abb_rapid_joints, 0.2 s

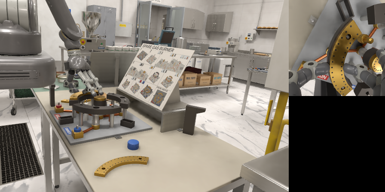R joints -85 38 -33 126 8 32 91, 326 298 111, 12 -19 -97, 53 -82 22, 26, tips 0 -27 158, 30 96 176, 0 23 161, -30 107 171. Torso joints 843. Base. Camera 66 -740 405, 49 83 -27, 87 -49 8
MoveAbsJ [-85.4,37.6,-32.5,126.2,8.3,31.9,91.4], vmax, fine, tool0;
g_MoveTo 26.3;
Set_thumb [0.0,-26.6,157.5];
Set_index [30.3,96.5,176.0];
Set_middle [0.0,23.0,161.0];
Set_ring [-30.3,106.9,170.8];
Set_torso [842.9];
Set_base [0.0,0.0,0.0];

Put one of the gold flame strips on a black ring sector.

MoveAbsJ [-85.5,37.4,-32.6,126.3,8.2,32.0,91.4], vmax, fine, tool0;
g_MoveTo 37.0;
Set_thumb [0.0,-32.6,157.5];
Set_index [30.3,104.0,171.5];
Set_middle [0.0,30.2,160.5];
Set_ring [-30.3,112.1,167.7];
Set_base [0.0,0.1,0.0];
